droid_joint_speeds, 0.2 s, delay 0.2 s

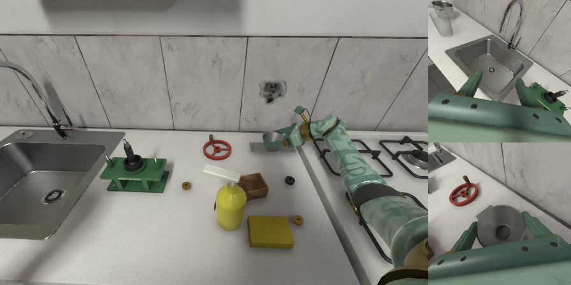R joints 32 44 13 57 -124 83 -90, 573 -541 937, 72 40 -57, 49 -87 0, 94. L joints 51 46 -25 129 67 -115 -96, 546 286 1170, 86 7 -50, 9 -100 1, 72. Torso joints 352. Base. Head -28 38. Camera 138 -41 1401, 70 -36 -62, -46 -89 0

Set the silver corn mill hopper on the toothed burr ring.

[0.00, 0.04, -0.01, 0.08, 0.00, 0.03, 0.08, 0.24, 0.00, 0.00, 0.00, 0.00, 0.00, 0.00, 0.00, 0.35, 0.000, 0.000, 0.000, 0.00, 0.00, 0.00]
